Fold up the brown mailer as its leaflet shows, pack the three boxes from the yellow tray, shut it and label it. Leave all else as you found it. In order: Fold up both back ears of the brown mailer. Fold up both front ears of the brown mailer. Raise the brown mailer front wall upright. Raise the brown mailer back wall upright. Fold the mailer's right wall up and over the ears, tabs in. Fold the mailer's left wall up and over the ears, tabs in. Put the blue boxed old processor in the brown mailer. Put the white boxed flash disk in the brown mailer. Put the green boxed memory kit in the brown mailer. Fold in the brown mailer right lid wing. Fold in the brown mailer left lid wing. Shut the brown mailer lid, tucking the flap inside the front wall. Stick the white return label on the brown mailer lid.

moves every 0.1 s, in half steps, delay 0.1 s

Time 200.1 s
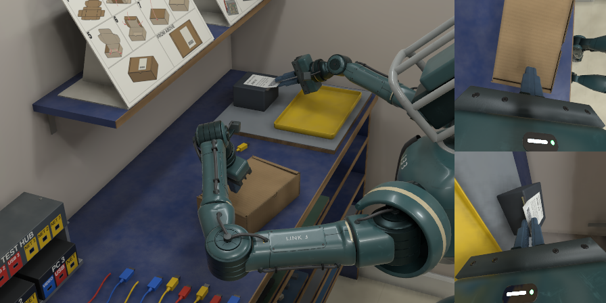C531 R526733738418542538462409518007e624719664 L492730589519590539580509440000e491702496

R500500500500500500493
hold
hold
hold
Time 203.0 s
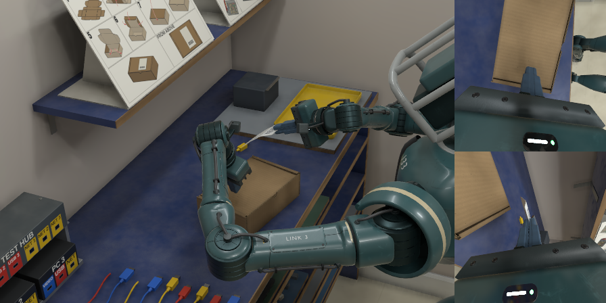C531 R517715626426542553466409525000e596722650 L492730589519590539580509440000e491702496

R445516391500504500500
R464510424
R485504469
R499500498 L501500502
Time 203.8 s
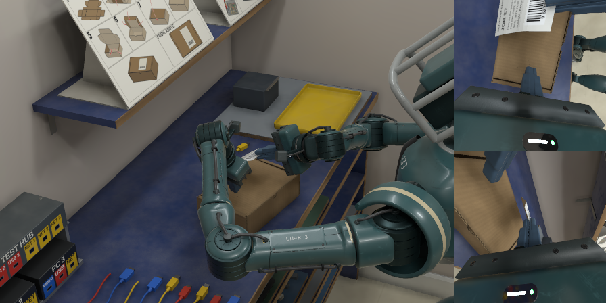C531 R508718607428542555467409526000e583722637 L492730589519590539580509440000e491702496

hold
hold
R499500503
hold
hold
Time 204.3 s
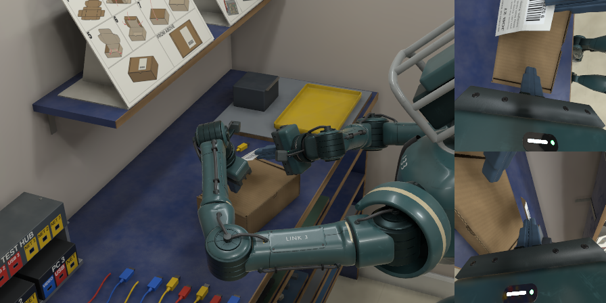C531 R508718608428542555467409526000e583722637 L492730589519590539580509440000e491702496

hold
R502514499 L504520503
R504528500e510510506 L504538505
R509532496e509512505 L502540504
R514530489 L500528500
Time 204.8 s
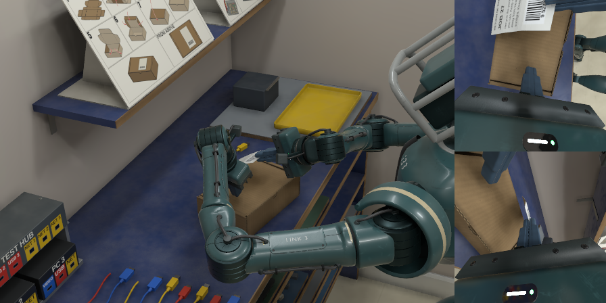C531 R508721608428542555467409526000e584724638 L493735589519590539580509440000e491704496

R518530487 L500518500
R517530490 L500516500
R512532492
R507532492
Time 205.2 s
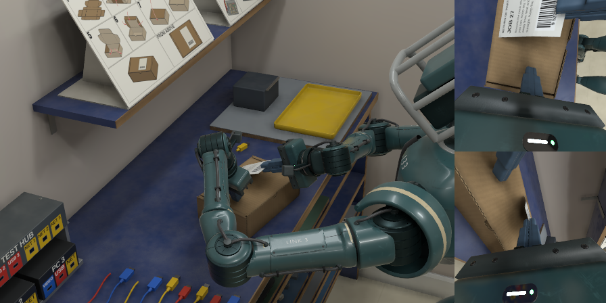C531 R512728605428542555467409526000e586728637 L493737589519590540580510440000e491705495

R505528493
R506526495
R504522498
R502518499500500500514
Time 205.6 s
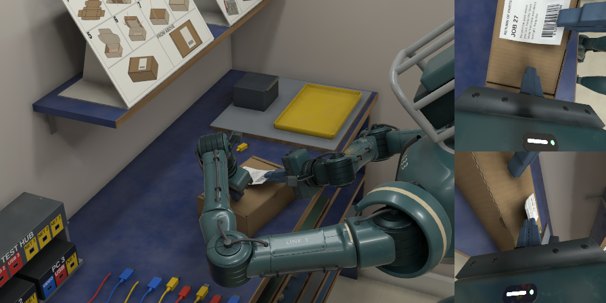C531 R514733604428542555467409526000e587731637 L493737589519590540580510440000e491705495

hold
hold
hold
hold
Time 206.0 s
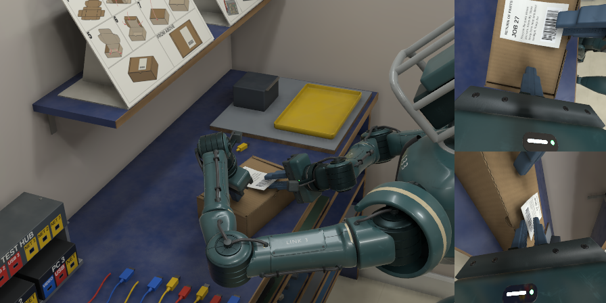C531 R514735603428542555467409525014e588731637 L493737589519590540580510440000e491705495

R498498501 L500516500497502499500
R499496498
R509498491
R519496484
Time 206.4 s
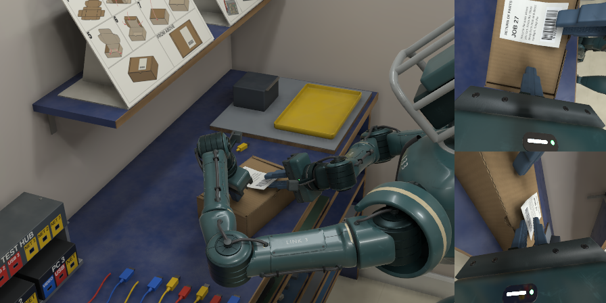C531 R514734603428542555467409526014e587731637 L493737589519590539579510440000e491705495

R524490482
R522484485499500498500
R505480497493500490500
R482482513487500482500
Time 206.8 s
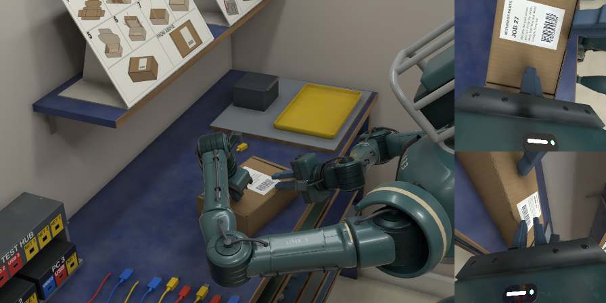C531 R519732600428543554466410526014e586731635 L493737589519590539579510440000e491705495

R452488534482500477500
R431494551482500477500
R419504561482500477500
R417514562485500478500
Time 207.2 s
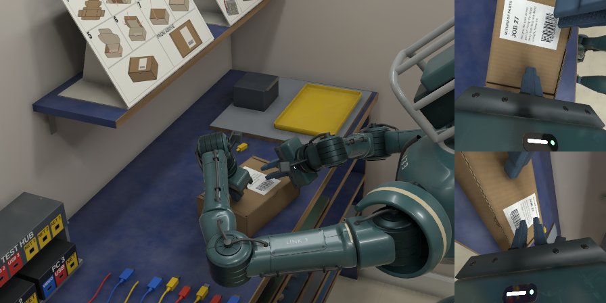C531 R508729608437560548452420537014e583727635 L493737589519590539579510440000e491705495

R428524553491498486500
R446528539496498497500
R471528523
R489524510
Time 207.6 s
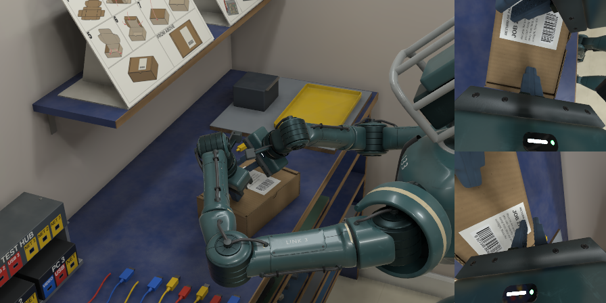C531 R495734618442568544446427542014e582726635 L493737589519590539579510440000e491705495

hold
R498508501
hold
hold
R514508489
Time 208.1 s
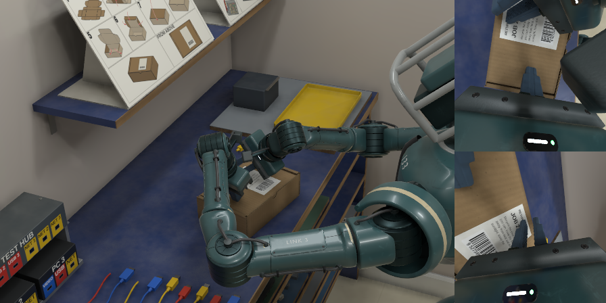C531 R494736618441568544446426541013e583726635 L493737589519590539579510440000e491705495

R529508477e507504505
R543508468
R547508464
R551508462
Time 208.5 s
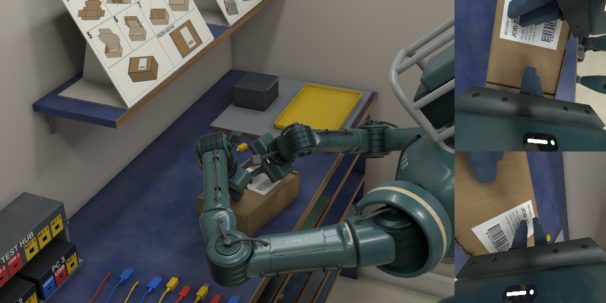C531 R502736612441567544447426541013e584728636 L493737589519590539579510440000e491705495

R551508462
R549508463
R543506466 L500514500
R529494477 L500498500
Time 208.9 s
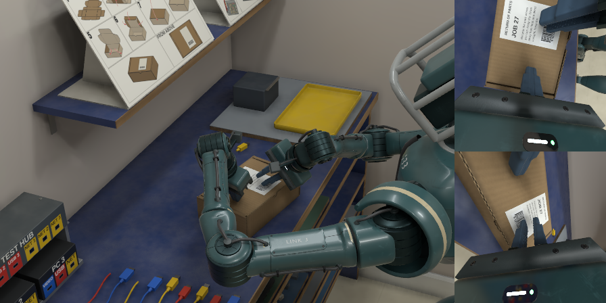C531 R512736605441567544447426541013e585730635 L493737589519590539579509440000e491705495

R520478490499500498509 L500476496497500499513
R538450506e497446530 L507442472e501470479
R564432518500500500511e511390568 L513418445501500502523
R574436547e540380587 L521430419
